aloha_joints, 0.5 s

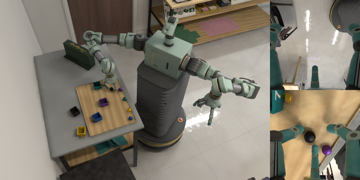R joints 93 67 -110 139 -127 97 88, 300 -295 28, -9 -2 -100, -71 70 4, 57, tips 0 -36 147, 32 18 147, -32 19 147. L joints 148 79 -111 117 -133 160 -118, 300 427 309, 0 0 -100, 0 -100 0, 142, tips 0 82 147, 71 -41 147, -71 -41 147. Torso joints 285. Base. Camera 1170 497 1467, -52 -34 -79, -56 83 1
[2.591, 1.378, -1.939, 2.034, -2.321, 2.791, -2.064, 1.00, 0.000, 0.082, 0.147, 0.071, -0.041, 0.147, -0.071, -0.041, 0.147, 1.621, 1.161, -1.915, 2.421, -2.223, 1.688, 1.529, 0.40, 0.000, -0.036, 0.147, 0.032, 0.018, 0.147, -0.032, 0.019, 0.147, 0.285, 0.000, 0.000, 0.000]

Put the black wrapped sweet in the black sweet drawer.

[2.591, 1.378, -1.940, 2.034, -2.322, 2.791, -2.064, 1.00, 0.000, 0.082, 0.147, 0.071, -0.041, 0.147, -0.071, -0.041, 0.147, 1.607, 1.159, -1.919, 2.420, -2.236, 1.678, 1.537, 0.15, 0.000, -0.020, 0.147, 0.017, 0.010, 0.147, -0.016, 0.009, 0.147, 0.285, 0.000, 0.000, 0.000]
